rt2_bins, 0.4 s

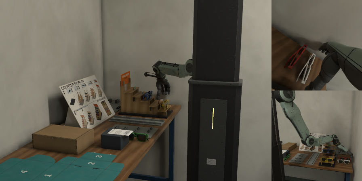R 512 431 81, 0 -1 -100, 100 -4 0, 115, tips 19 -28 139, 27 140 140, 5 140 141, -16 141 137. Base. Camera -1875 -138 656, 93 30 -21, 30 -95 -1

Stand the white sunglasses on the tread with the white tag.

0 129 131 114 128 128 128 0 128 128 128 128 128 128 128 128 128 128 128 128 128 128 128
